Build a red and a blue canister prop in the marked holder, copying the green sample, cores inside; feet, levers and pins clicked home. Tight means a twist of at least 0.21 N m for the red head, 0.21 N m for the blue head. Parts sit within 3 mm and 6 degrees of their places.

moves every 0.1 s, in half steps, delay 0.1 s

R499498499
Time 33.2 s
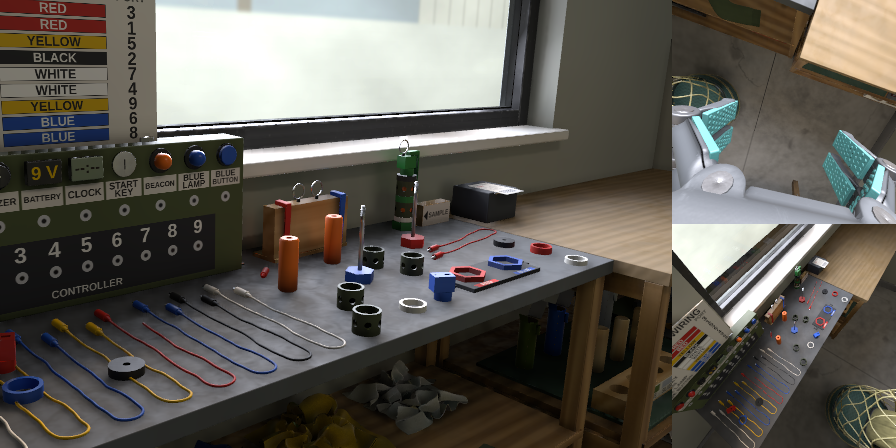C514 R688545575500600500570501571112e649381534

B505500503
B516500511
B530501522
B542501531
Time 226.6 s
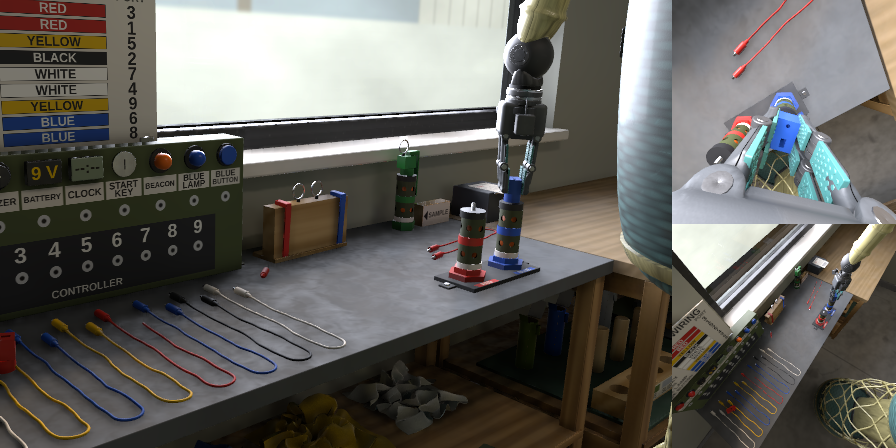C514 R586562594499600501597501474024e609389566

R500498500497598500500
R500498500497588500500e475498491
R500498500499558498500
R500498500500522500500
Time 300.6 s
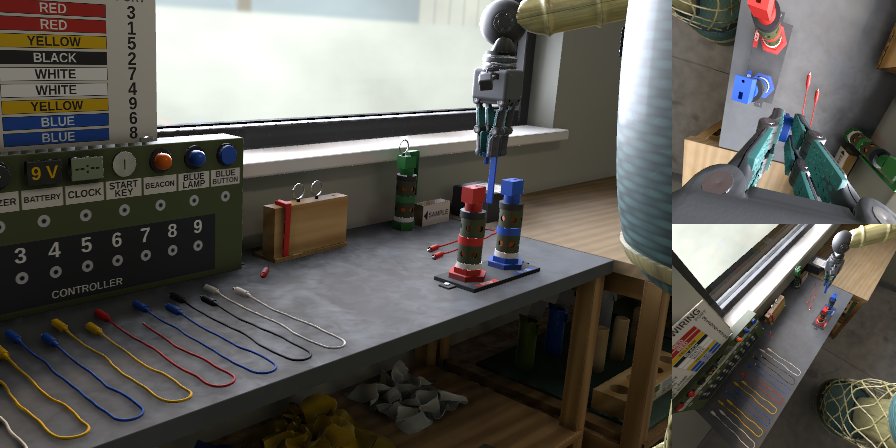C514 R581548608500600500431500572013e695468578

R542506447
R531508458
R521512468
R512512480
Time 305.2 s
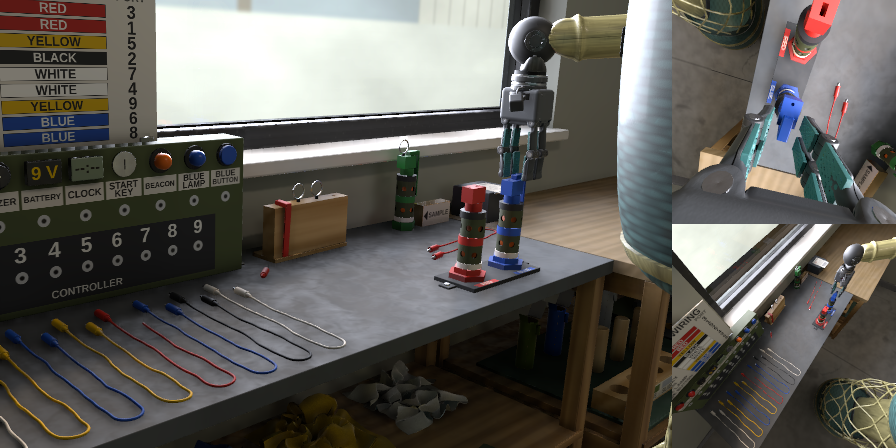C514 R589555598501600499431501572036e705483571

R476468498500510500500
R452474497500520500500
R431486496500528500500
R419494494500530500500
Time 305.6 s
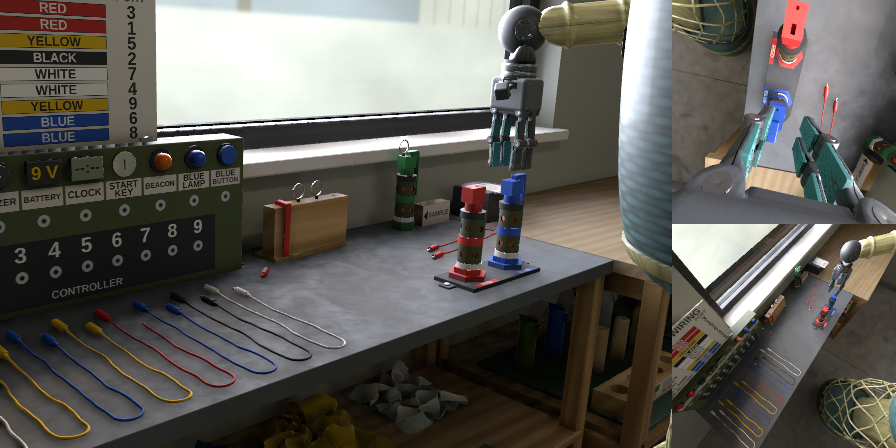C514 R580551597500600499441501581036e695468579

R418502493500532503500
R415504493500534503500
R407506492500538503500
R395510493500542503500e374436530
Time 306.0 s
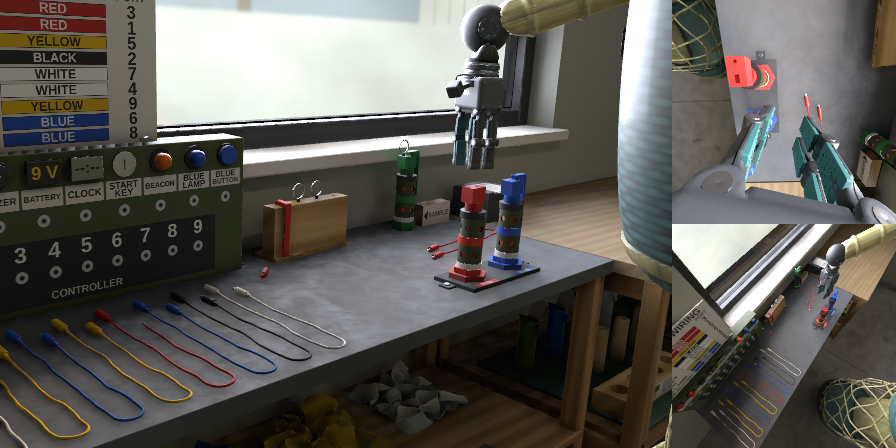C514 R561552596499600499464501593036e671445587

R388514494500544503500e370452526
R389514495500544503500e372464519
R392512495501544504500e375470512
R393512493502544503500e381482507
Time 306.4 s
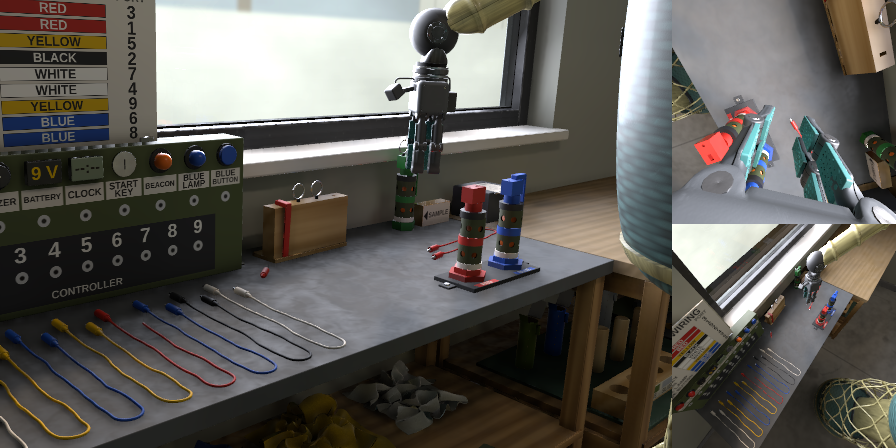C514 R537555594498600499496501600036e642436591

R390510492502544503500e383488503
R390512492500544503500e386492498
R391512494500544503500e387494492
R392514495502544503500e389502488
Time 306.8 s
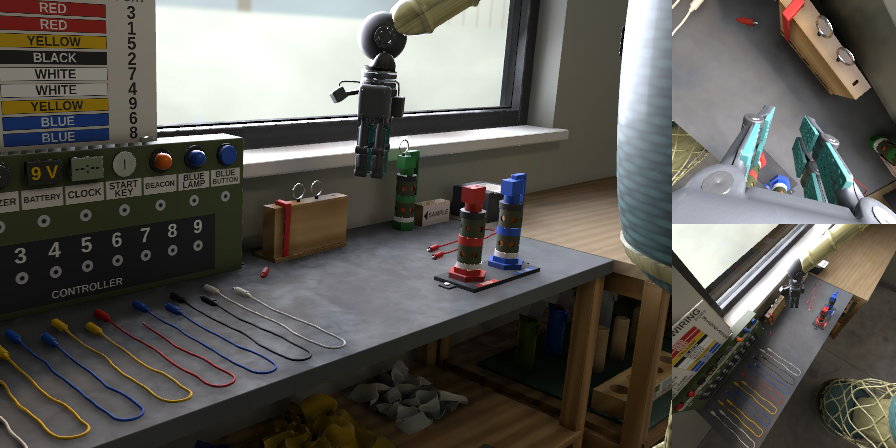C514 R513558592498600500529501596036e615434590

R391512494502544503500e391506484
R393512493502544503500e393508480
R403510492502540503500e407510479
R419510494501534502500e420512479
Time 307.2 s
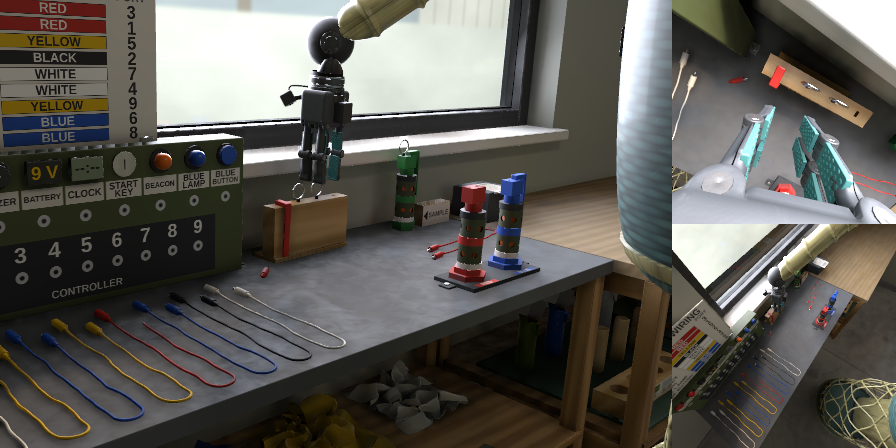C514 R491561590497600502558500582036e592435585

R443512499501524502500e445512485
R466512499501514502500
R484506500
hold
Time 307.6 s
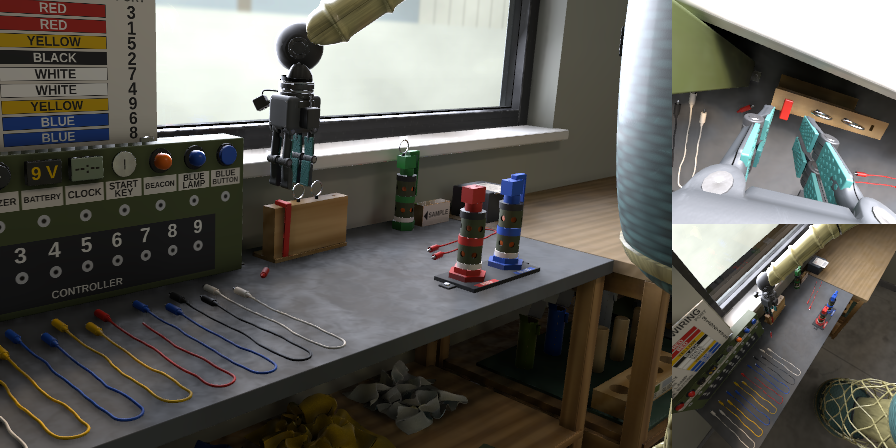C514 R482563590497600503568500574036e583438583

hold
hold
hold
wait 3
R500502500500500500488
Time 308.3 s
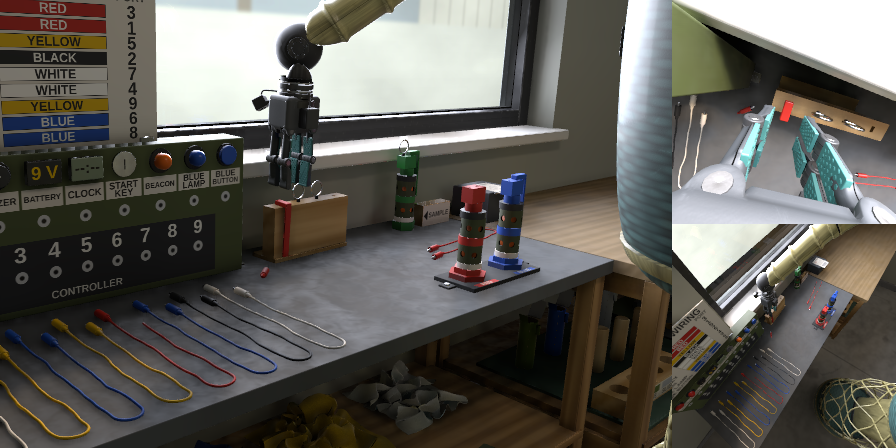C514 R482563590497600503567500574036e583438583

R494518505
R489534509
R489540509
R492536506
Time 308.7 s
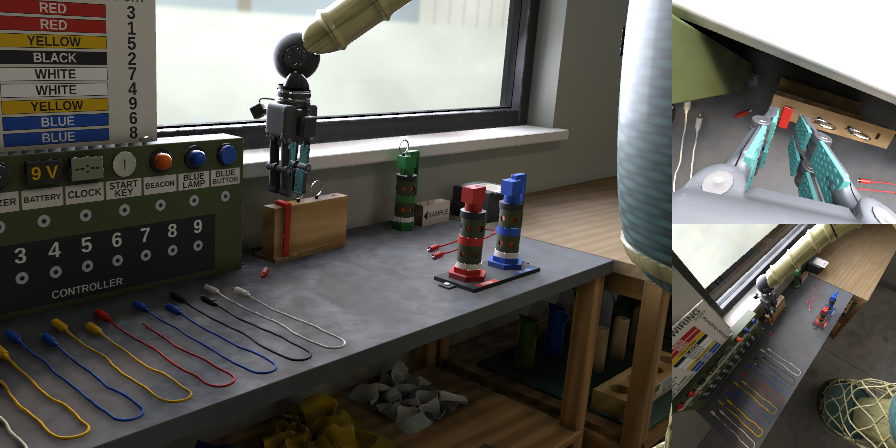C514 R480569592497600503567500574024e580442583

R498524501
R500510500e502512503
hold
R502502499
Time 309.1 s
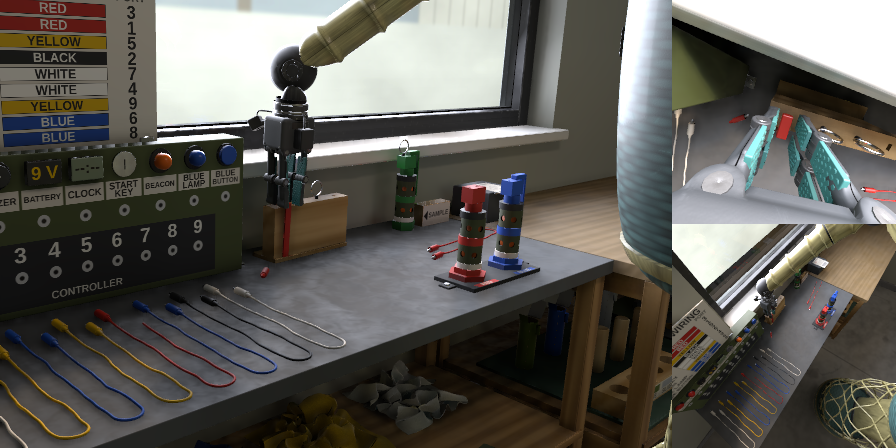C514 R480573592497600503567500574024e579445583

hold
hold
R499498498500500500476
hold
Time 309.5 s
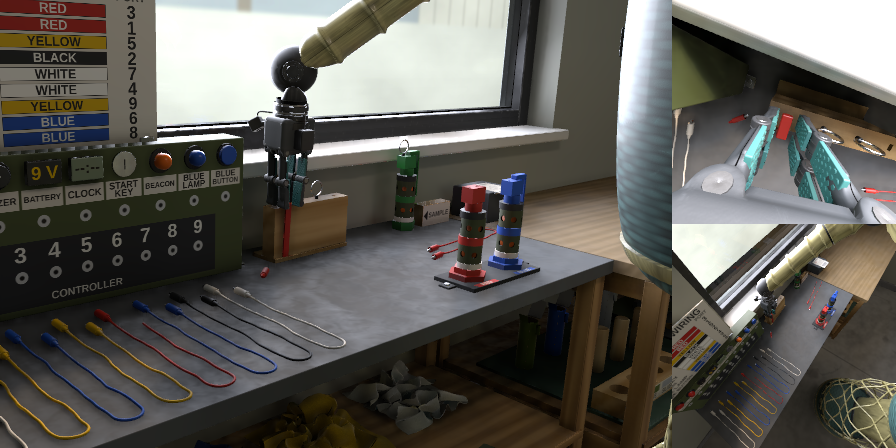C514 R480573592497600503567500574023e579445583

hold
hold
R502498499
R502490499
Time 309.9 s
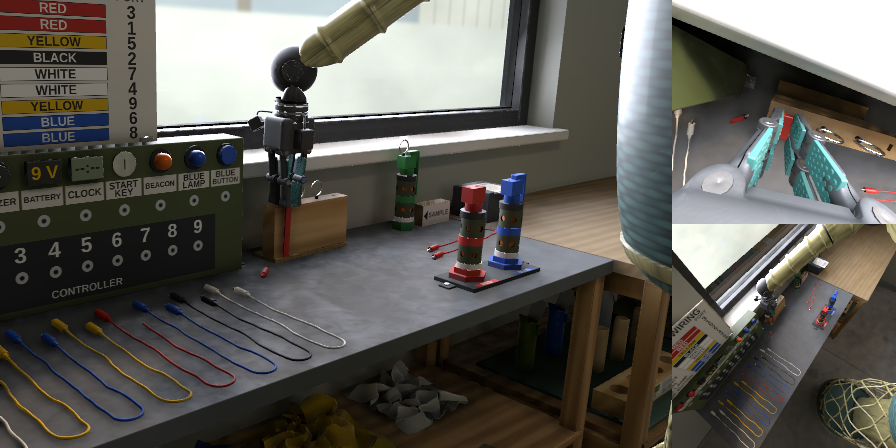C514 R480573592497600503567500574013e579444583

R500478497
R500470497
R500466497
R499454498
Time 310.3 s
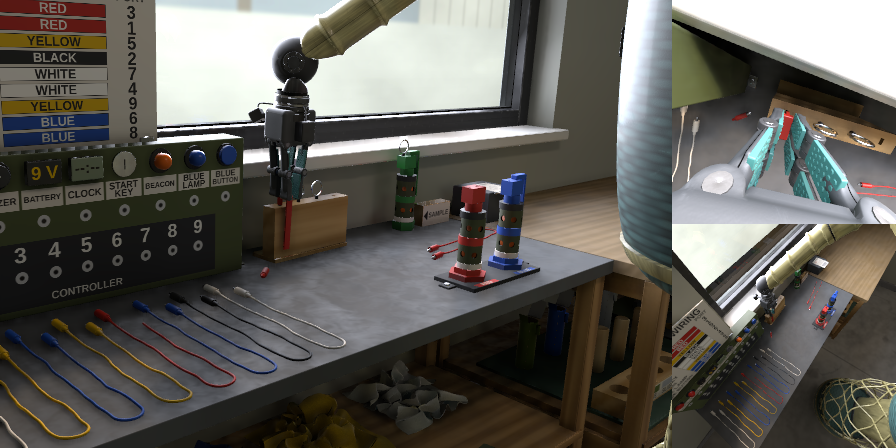C514 R480567592497600503567500574013e581441583

R499438498e520470500
R500420500e526464500
R504416499500498500500e527460499
R513432500500490500500
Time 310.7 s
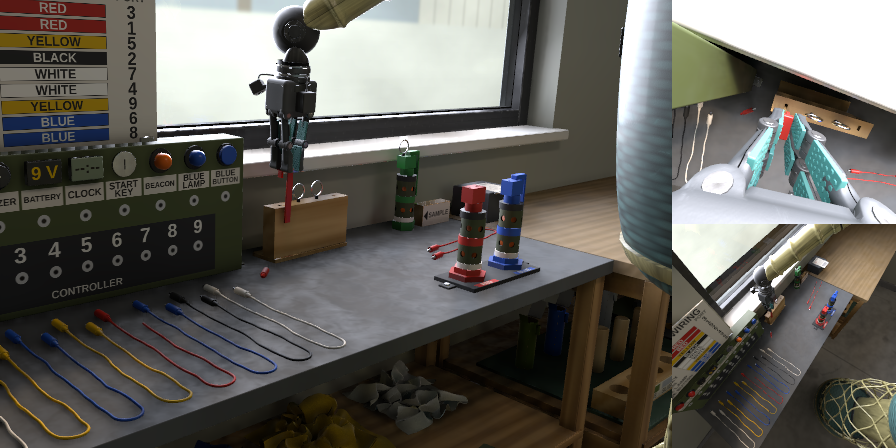C514 R480551592496600503567500574013e586432583

R530458499499478498500
R557482501499458498500
R585496505499440498500e589506527
R602504507499430498500e603514528
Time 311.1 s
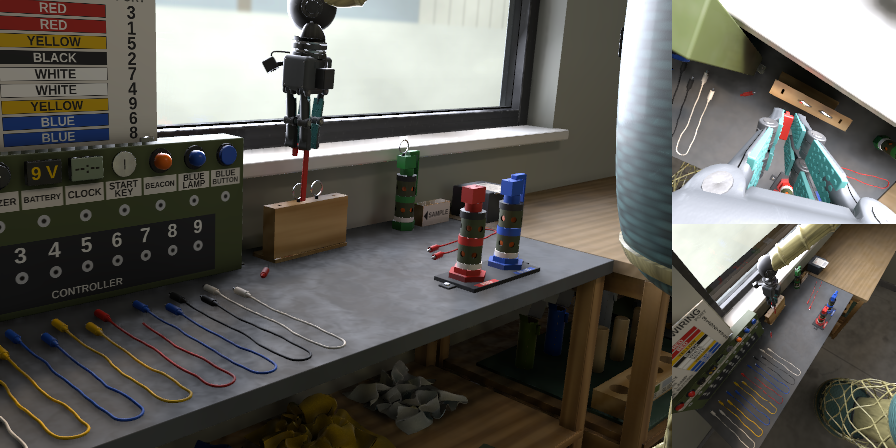C514 R492546592496600502542500591013e600430586

R605502507500426497500e604514523
R602502504499426496500e603516518
R600504501499426496500e599516514
R601504502499426496500e601518510
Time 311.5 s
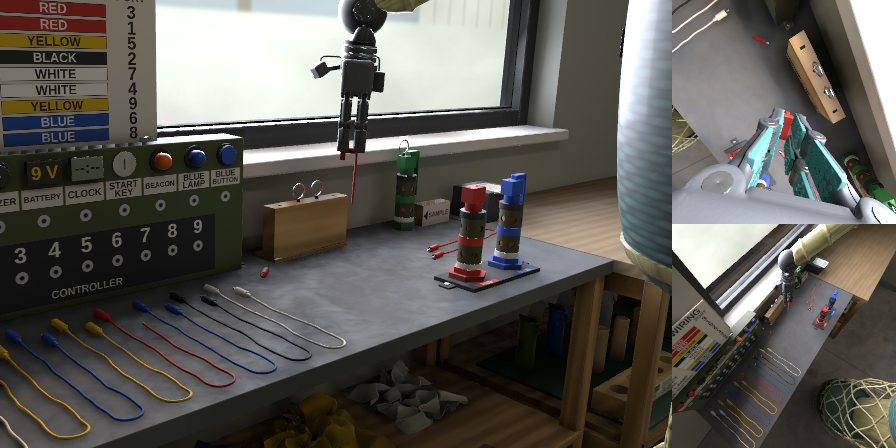C514 R515547594498600500487500599013e623433591

R603504506500426497500e603524506
R602504507500426497500e602528501
R599504504502430496500e602530497
R591502503502454496500e593528493
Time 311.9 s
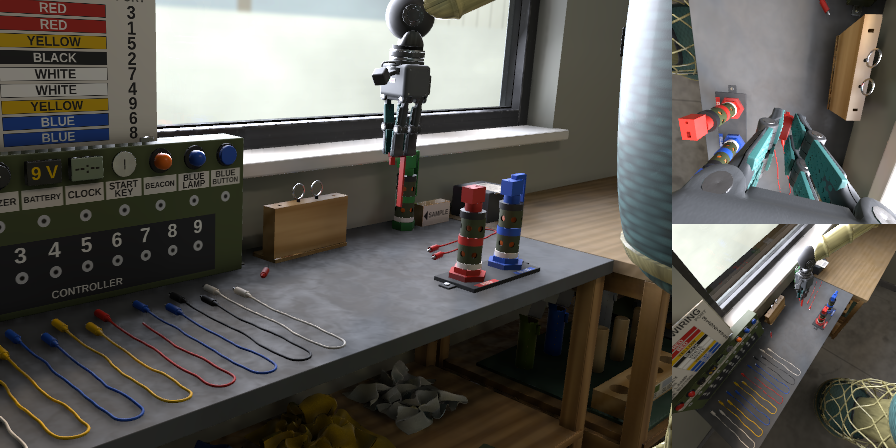C514 R537548596499600500437500578013e647439591

R575502502500482497500e579526491
R555502502499496498500e559520492
R537502502
R518500501
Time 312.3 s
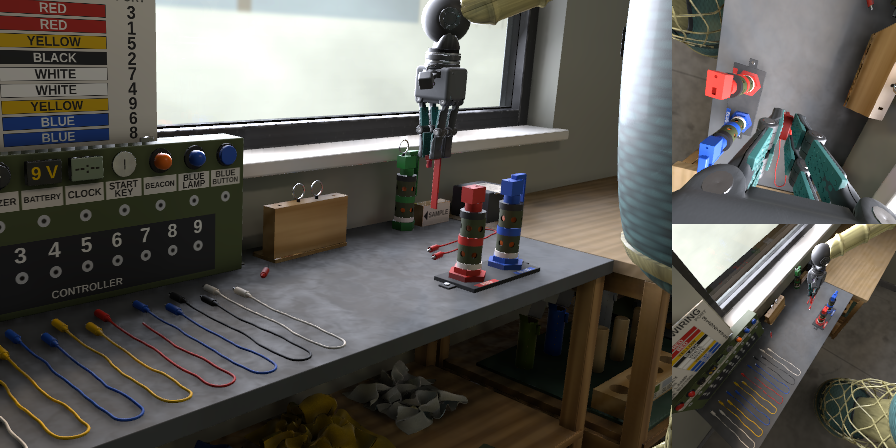C514 R550548597500600500430500572013e661444590

hold
hold
hold
R499500498
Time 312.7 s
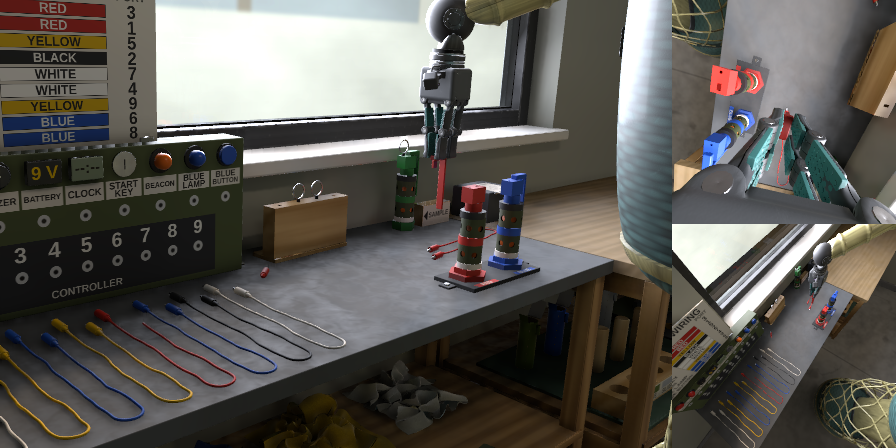C514 R551548597500600500431501572013e662444589

hold
hold
hold
R512498483
R524500466
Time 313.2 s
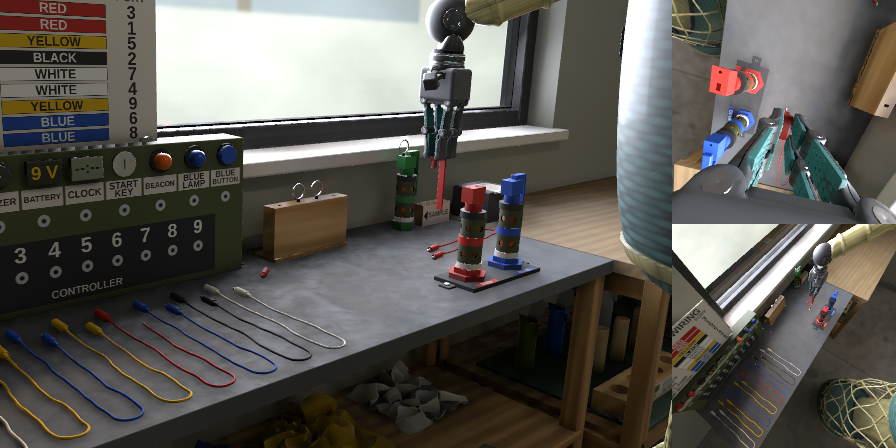C514 R552548595500600500431500572013e663444589

R541502448502500499500
R551502435
R549500436500500497500
R541502445e549534487
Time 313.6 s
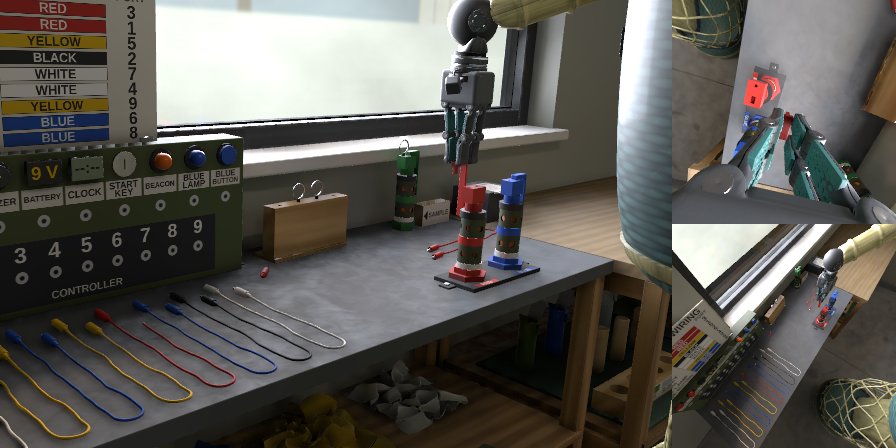C514 R562549584501600501431500572013e674449587

R531508458e538532490
R522512470e525522493
R512512483e510508497
R504512492
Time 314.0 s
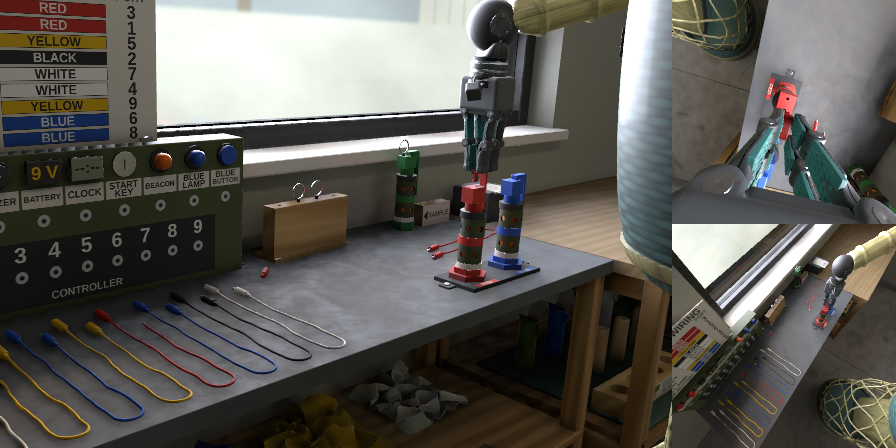C514 R567551577501600501431501572013e680455585

R500512497
R500510497
R502506499
hold
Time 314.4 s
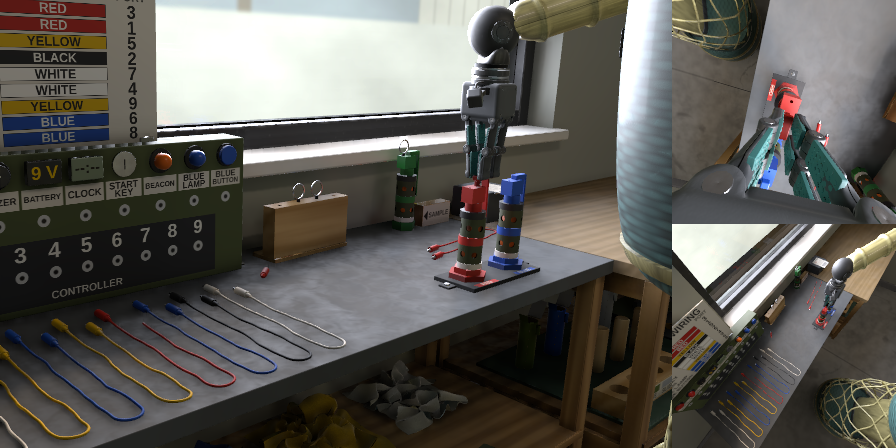C514 R567553577502600500431501572013e679454585

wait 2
R499500498
R499506498
R499508498
R499510498
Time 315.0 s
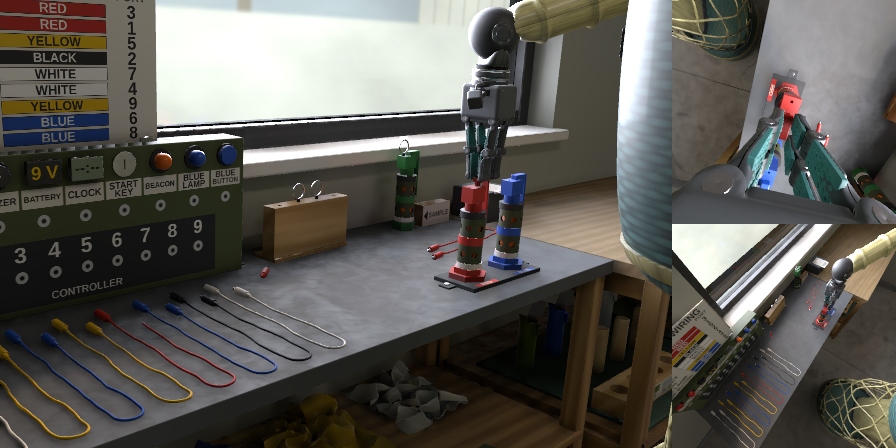C514 R567554577502600500431501572013e679454586

R499510498
R499508498
R500512500
R500516500
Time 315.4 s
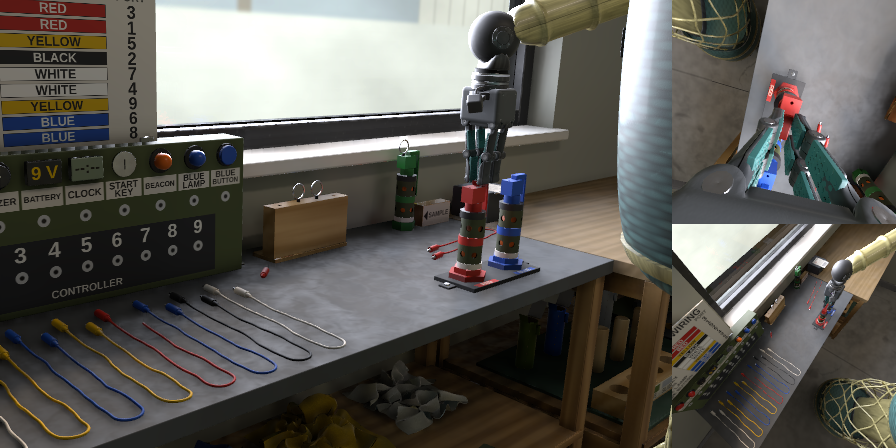C514 R567555577501600500431500572013e679454586

R500520500
R500524500
R499526498
hold
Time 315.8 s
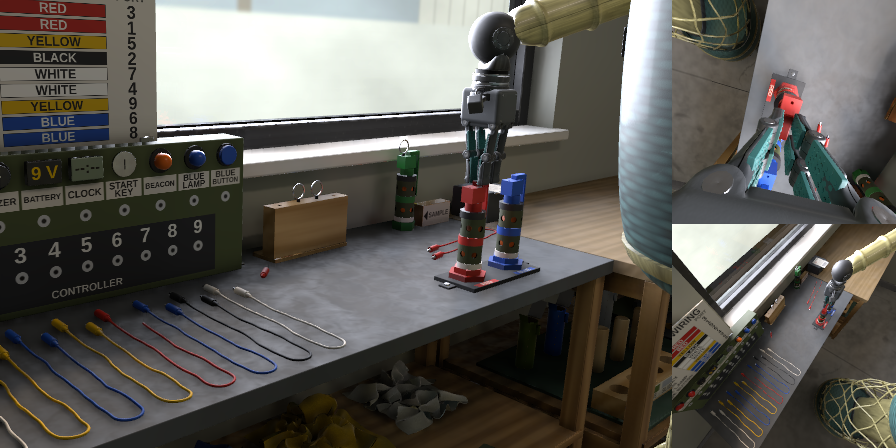C514 R567555577501600501431500572013e678454586

R497502502500500500500
hold
hold
hold
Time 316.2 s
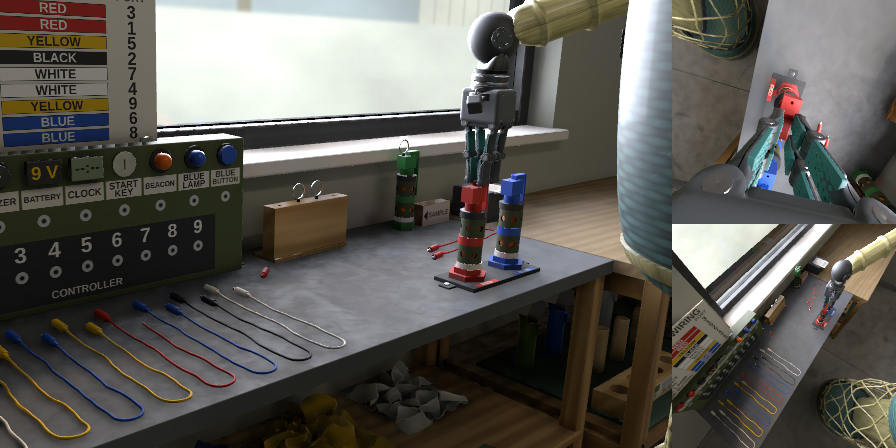C514 R567555577502600501430501572013e678454586

hold
hold
hold
R497500502
R498496501
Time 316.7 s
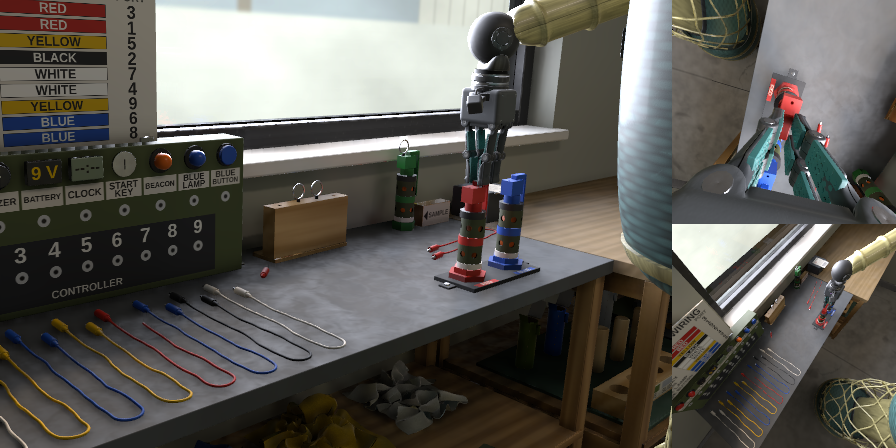C514 R567555577502600501430501572013e678454586

hold
R498494501
hold
hold
R499498498500500500500
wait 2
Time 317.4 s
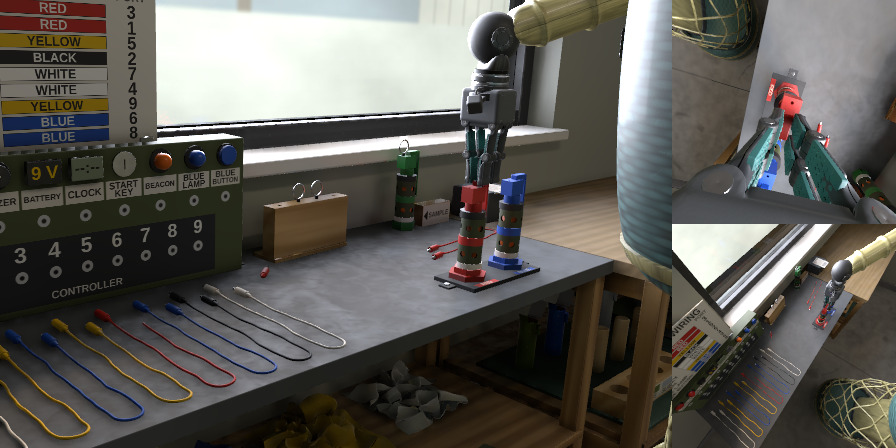C514 R567555577502600501430501572013e678454586

hold
R499498498500500500510
R499498498500500500509
hold
R502500499
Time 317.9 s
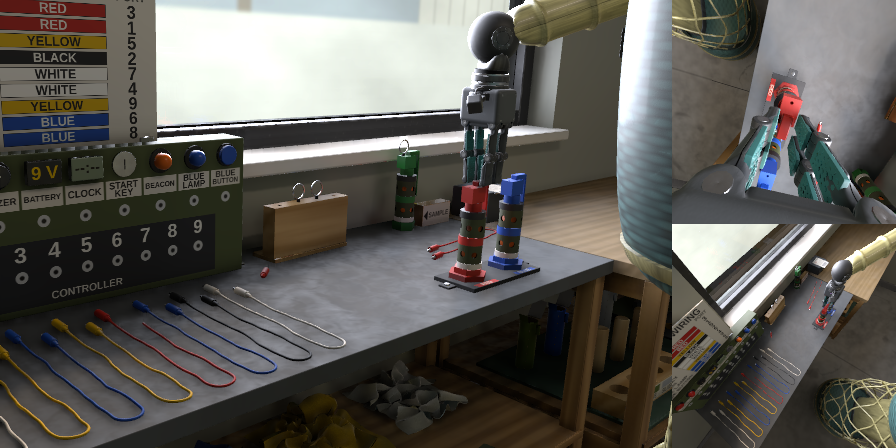C514 R567555577502600501430501572022e678454586

R497494500
R488480501
R474474505
R447484511
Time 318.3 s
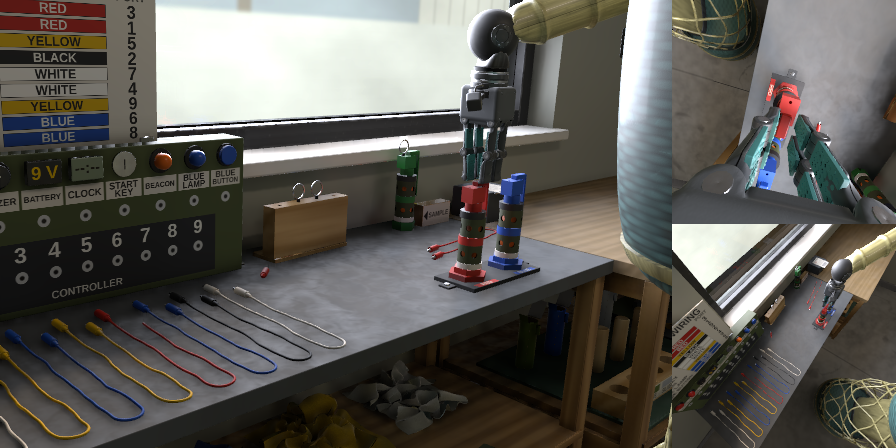C514 R566553578501600501430501572022e676451586

R423500512500498500500
R408510516e389450523
R404512517500498503500e385466519
R404512517500498503500e387474515
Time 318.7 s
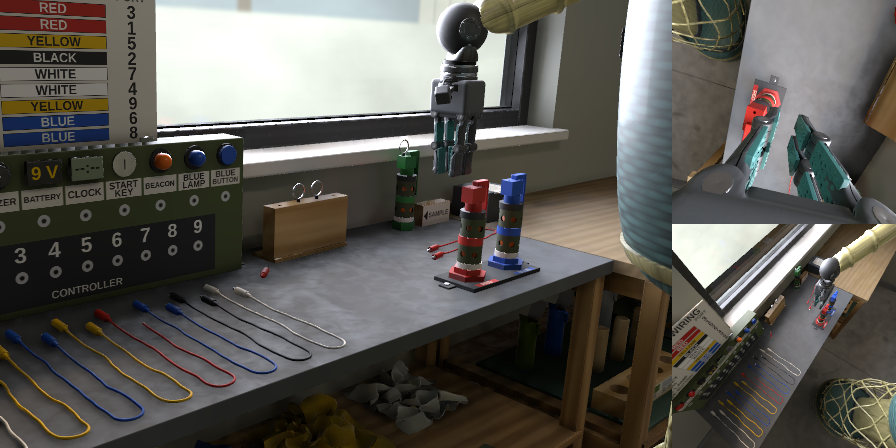C514 R549553580502600500430501571022e652441591

R404512517e392482511
R404514517501498502500e397492507
R404514517501496502500e400494502
R404514517e403502500
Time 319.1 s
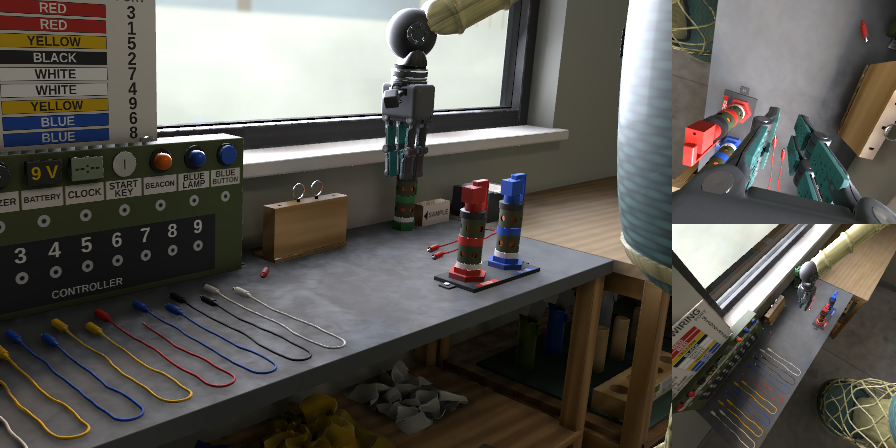C514 R528556584502600500429501570022e628438592

R402512518500498503500e406508497
R405512518500498503500e409510495
R411512516e415514493
R421512513501498502500e427516491
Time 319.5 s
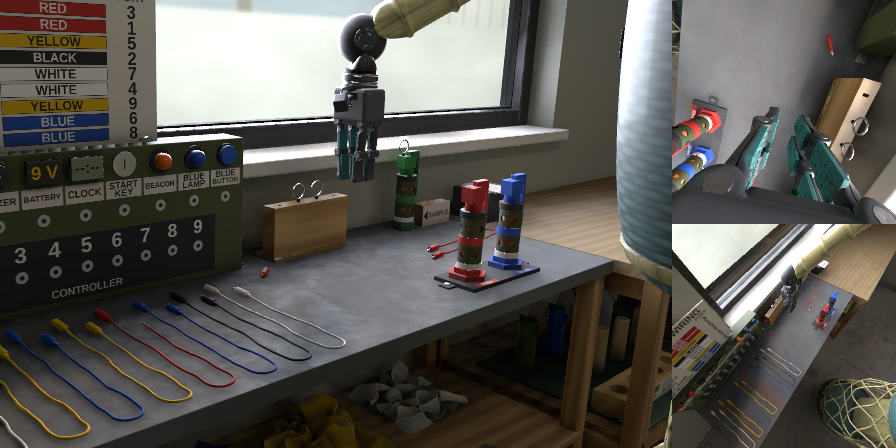C514 R507559587501600500427501569022e607440590

R437510511e443514492
R455506507501498502500e459512494
R474502505
R490500503
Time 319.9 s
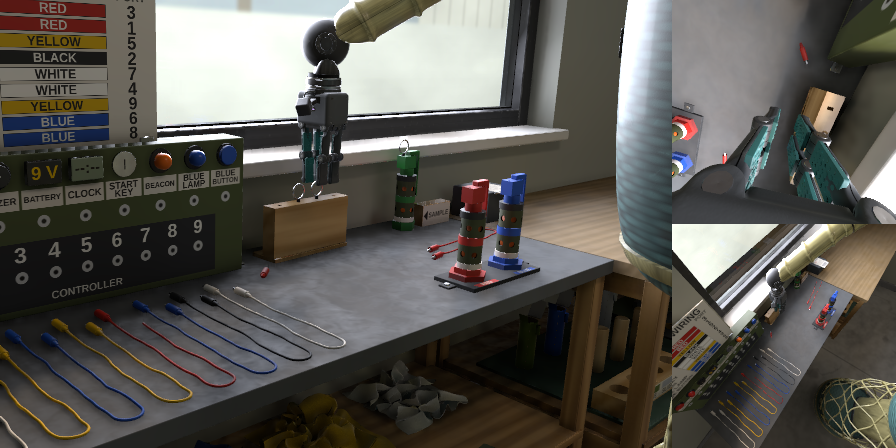C514 R494561589501600500426501568022e597443589

R498498501
hold
hold
hold
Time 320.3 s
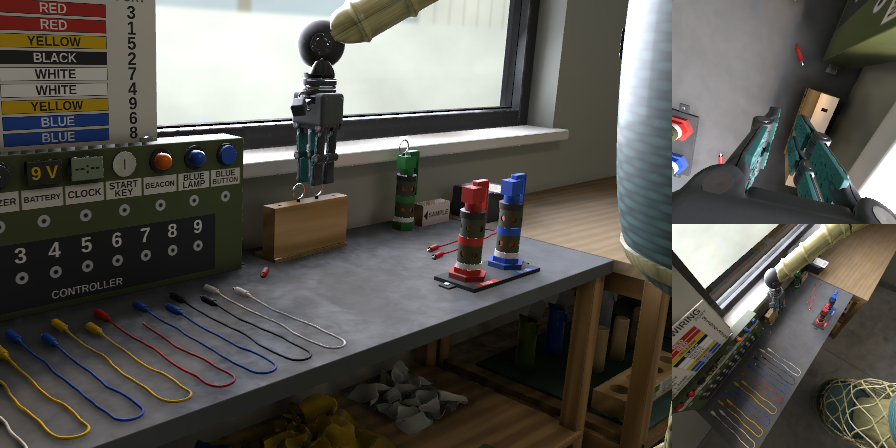C514 R493561590500600500426500568022e597443589

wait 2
R483498514501500502487
R465498530
R455500540
R454506541
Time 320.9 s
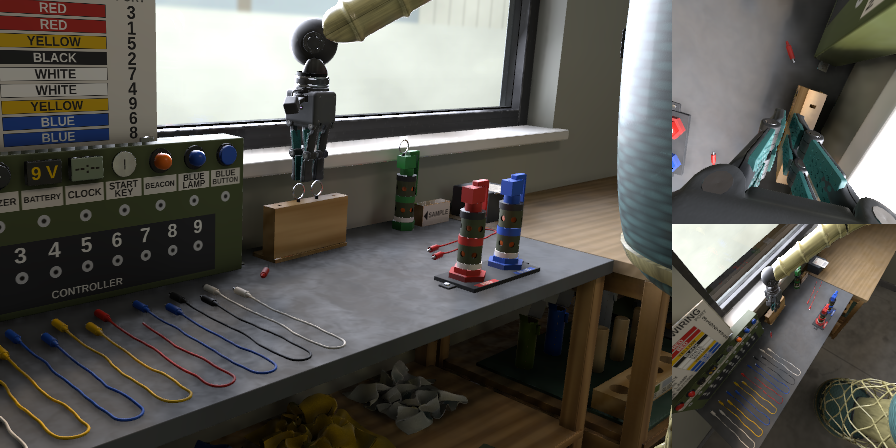C514 R487561595500600500426500568009e592444588

R465520530e466532496
R480536516
R493544508
R498536501
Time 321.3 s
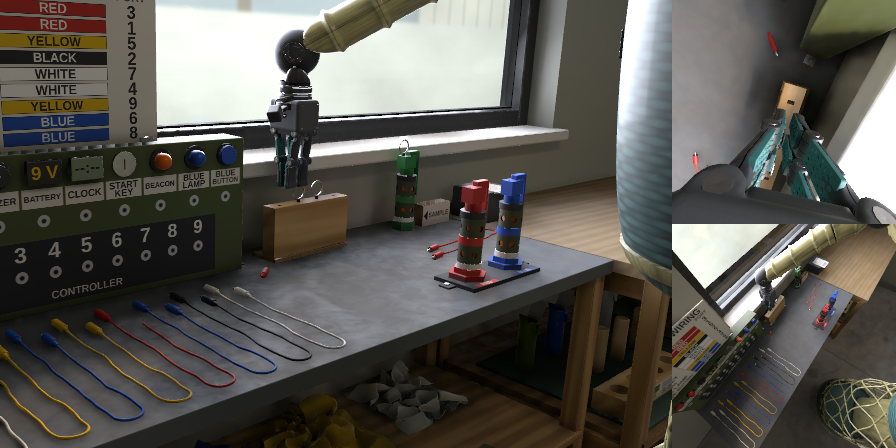C514 R482568600500600500427500568009e586451587

R500524497
R500514497
hold
R500500500500502500500
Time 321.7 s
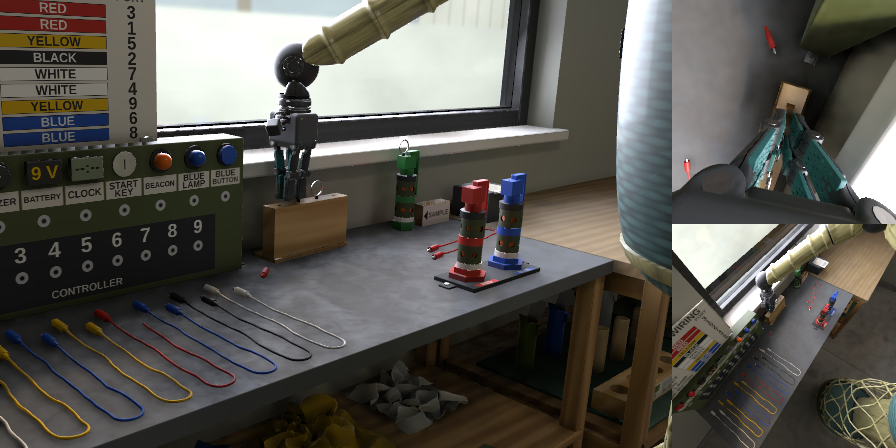C514 R482572600500600500426500568009e585452586

R500498500
hold
R500500497500500500491
hold
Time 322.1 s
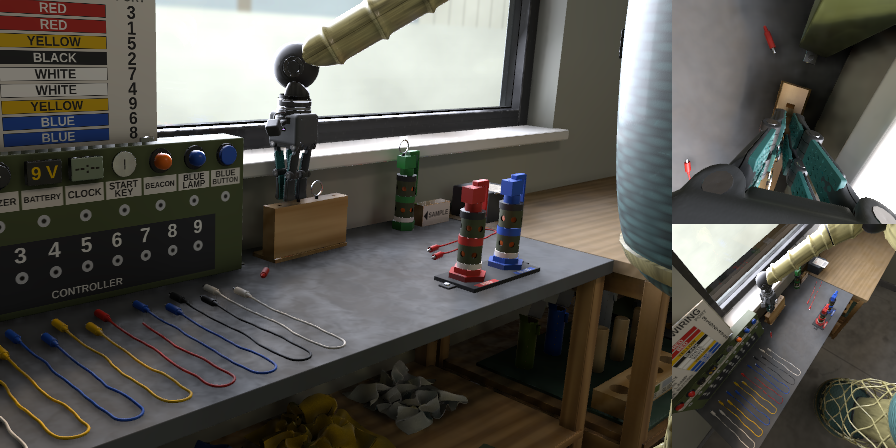C514 R482572600500600500427500568006e585452586

hold
hold
R500496500
R500484500
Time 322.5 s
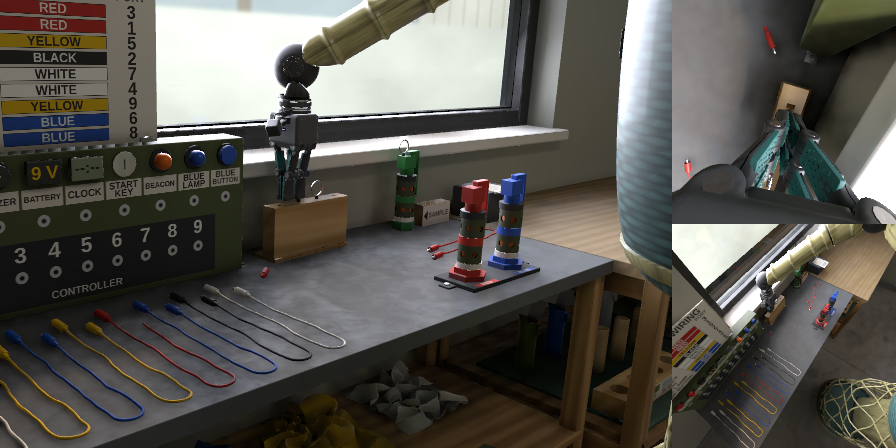C514 R482572600500600500427500568002e585452587

R499470498
R499462498
R500458497e514482502
R509458493e521480504
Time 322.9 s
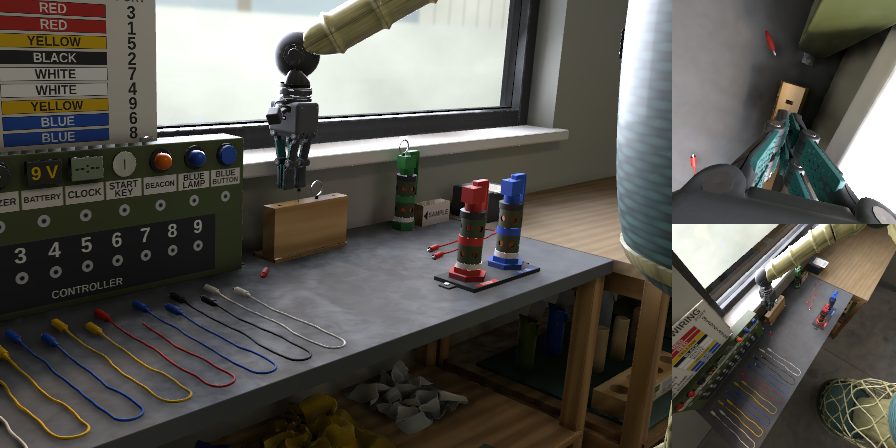C514 R482564600500600500427500568002e587448587

R524462489e532474505
R550470476e551474511
R576476464e574468513
R589480458500502500500e587470513
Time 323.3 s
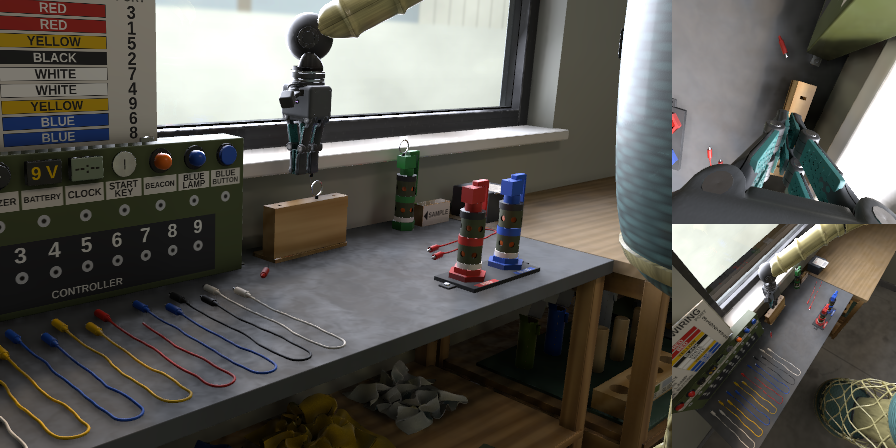C514 R493558595499600501427499568002e599442589

R594480457e590472511
R597482455498502497500e590476508
R597480455498502497500e593480506
R595482456499502498500e595490504
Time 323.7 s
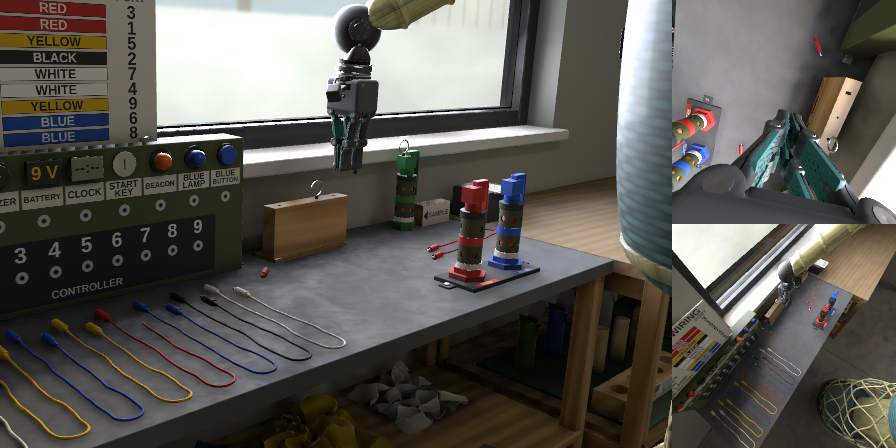C514 R513553586499600501428499570002e619437591

R597482455499502498500e598494502
R595482453e597498498
R594482454499502498500e598506495
R595482456e603514493
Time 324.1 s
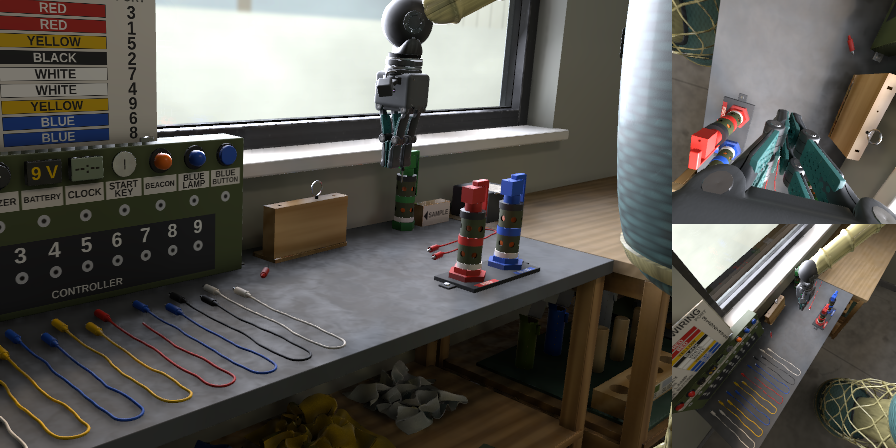C514 R534550577499600501429499571002e641437591

R594482457498502497500e604520490
R586484461e594526487
R571486465499502498500e583528486
R552490475e561524488
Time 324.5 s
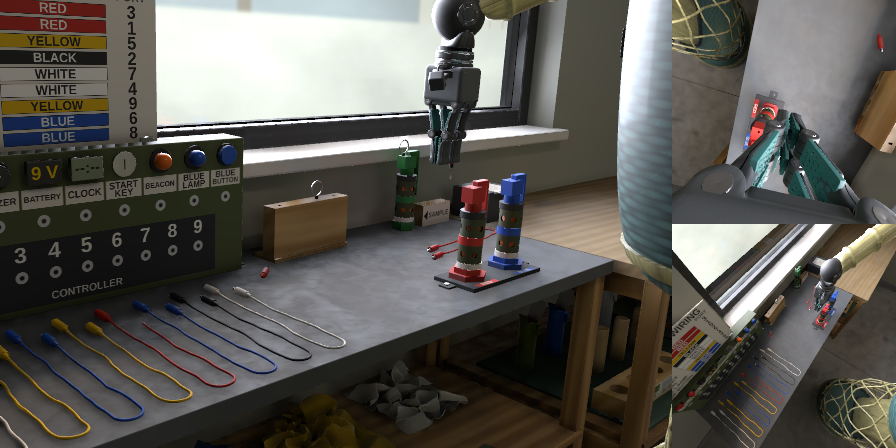C514 R553546569499600500430499572002e663442589

R533494484e537520492
R515498490
hold
hold
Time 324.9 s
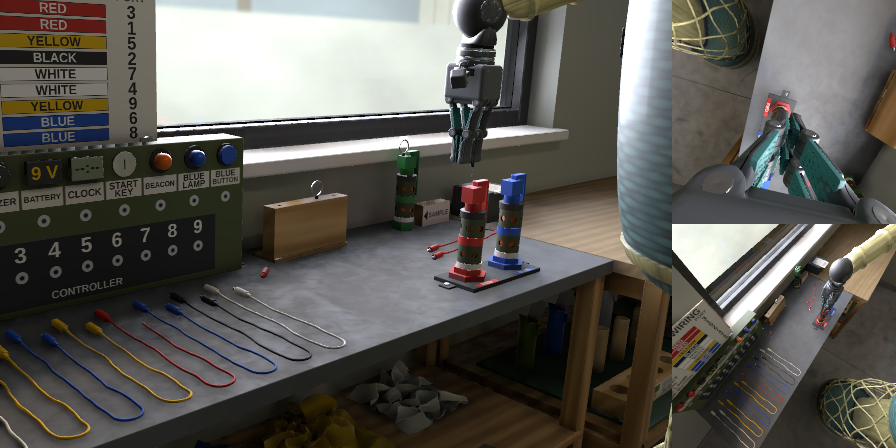C514 R558545567499600500430500572002e669445588

hold
R500498500
hold
hold
